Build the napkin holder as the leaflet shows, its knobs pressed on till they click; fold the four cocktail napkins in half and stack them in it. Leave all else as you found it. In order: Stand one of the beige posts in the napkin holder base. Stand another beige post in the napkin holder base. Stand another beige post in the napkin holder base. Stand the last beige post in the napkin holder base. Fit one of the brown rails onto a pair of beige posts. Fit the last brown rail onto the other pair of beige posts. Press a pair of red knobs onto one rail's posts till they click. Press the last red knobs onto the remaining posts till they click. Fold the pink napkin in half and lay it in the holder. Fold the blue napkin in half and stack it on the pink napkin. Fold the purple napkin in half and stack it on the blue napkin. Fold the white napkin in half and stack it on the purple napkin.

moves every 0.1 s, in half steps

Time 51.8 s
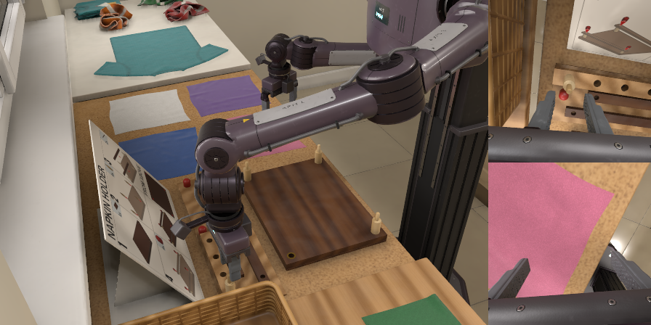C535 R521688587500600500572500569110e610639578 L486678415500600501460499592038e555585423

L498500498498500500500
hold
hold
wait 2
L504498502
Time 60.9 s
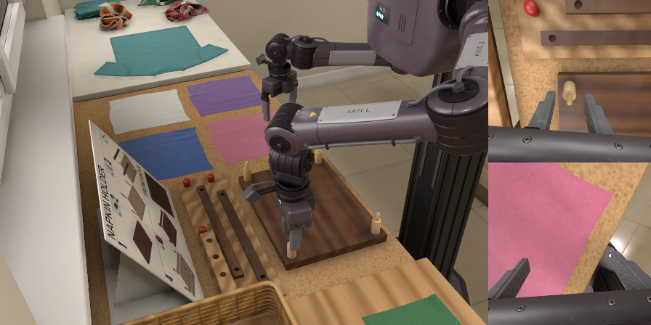C535 R521688586500600500572500569110e610639578 L518682439500600500477500597038e578588405

L502454502
L498456504e490472500
L475462519500506500500e464458513
L455472537500514500500e441464530
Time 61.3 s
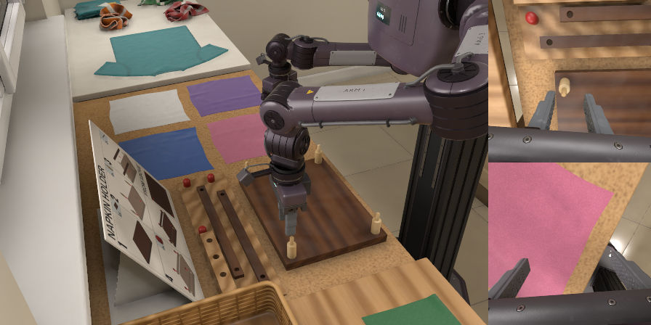C535 R521688586500600500572500569110e610640578 L514673442499600500480500598038e575581405

L455484537498524500500e447478533
L467494527498532500500e461488527
L477500521500536500500
L481502517500536500500
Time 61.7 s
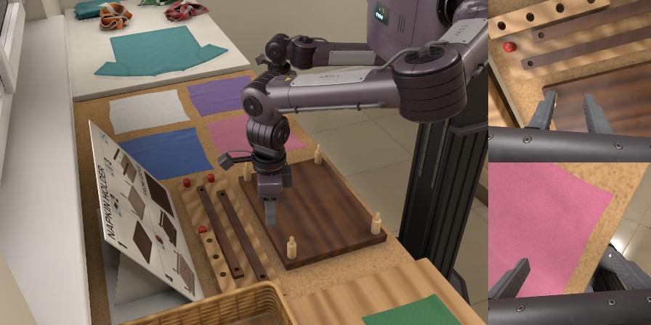C535 R521688587500600500572500569110e610640578 L507672447500600500501500600038e566578411

L482502515500536500500
L484504514500536500500
L486506514500536500500
L486506514500536500500
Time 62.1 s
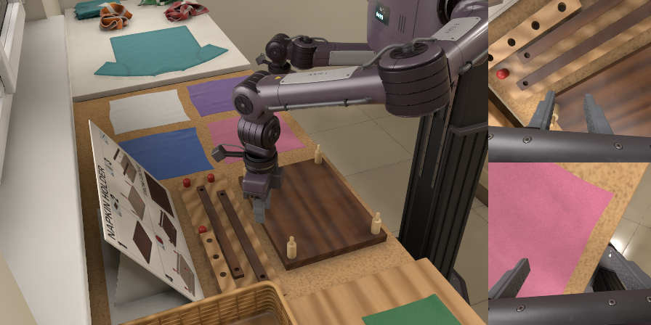C535 R521688587500600500572500569110e610640578 L503673450500600500529500596038e561578415

L488506512500536502500
L490508510500536502500
L490510508500536500500
L490510510500536500500e481494519
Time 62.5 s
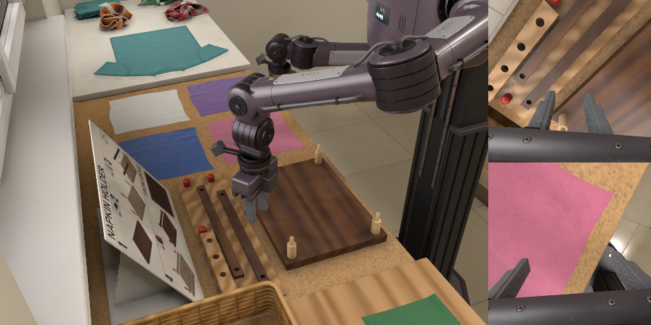C535 R521688587500600500572500569110e610640578 L500676453500600500558500582038e558578418

L488510512500536500500
L488512514500536500500
L488516514500536500500
L486516516500536502497
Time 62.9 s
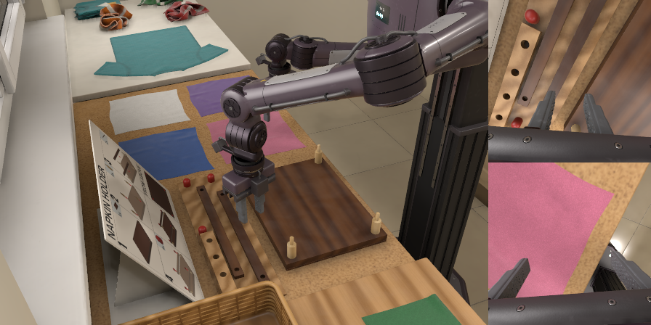C535 R521688587500600500572500569110e610639578 L496679456500600500578500562038e554577422

L483516518500536502497
L481520519500534500500
L479530521500530500500
L481540521500526500500
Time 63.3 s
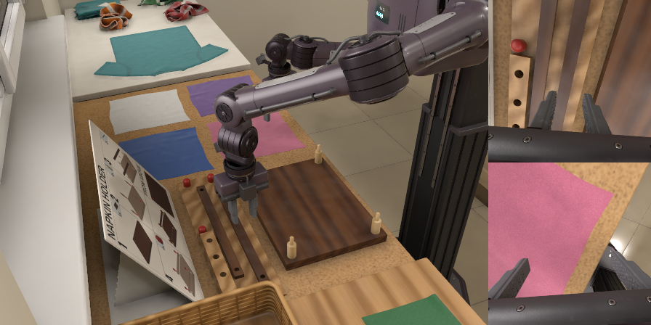C535 R521688587500600500572500569110e610639578 L492685460500600500591500540035e550580429

L485536518500520500500
L490526510500512502500
L496512504500506502500
hold
